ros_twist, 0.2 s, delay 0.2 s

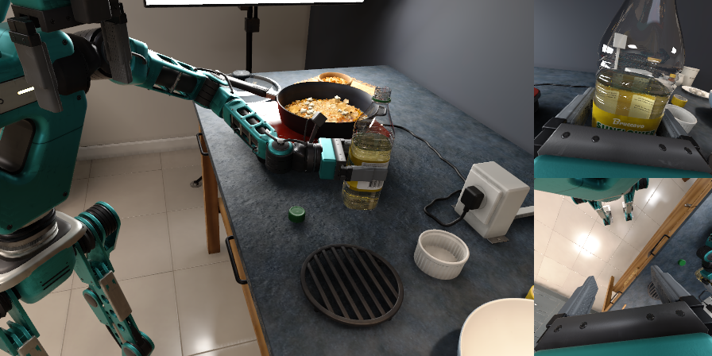R 283 19 1266, 0 0 -100, 0 100 0, 94. L 558 474 1010, 89 46 0, 46 -89 0, 94. Camera 680 -266 1446, -38 73 -57, 87 49 4

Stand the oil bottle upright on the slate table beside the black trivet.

right_twist: {linear: {x: 0.000, y: 0.000, z: 0.000}, angular: {x: 0.00, y: 0.00, z: 0.00}}
right_gripper: {position: 0.094}
left_twist: {linear: {x: 0.001, y: 0.002, z: -0.001}, angular: {x: 0.00, y: 0.00, z: 0.00}}
left_gripper: {position: 0.089}
